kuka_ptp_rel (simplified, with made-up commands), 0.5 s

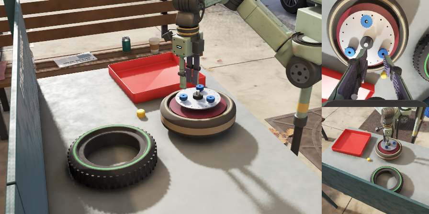R joints 65 124 -72 104 -53 96 103, 648 -17 1043, 1 0 -100, 84 54 1, 33. Torso joints 599. Camera 1036 962 1547, -25 -83 -49, -95 31 -4

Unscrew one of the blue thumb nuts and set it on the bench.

PTP_REL {A1 -2.26, A2 -4.08, A3 7.28, A4 8.39, A5 -0.09, A6 2.35, A7 49.96}
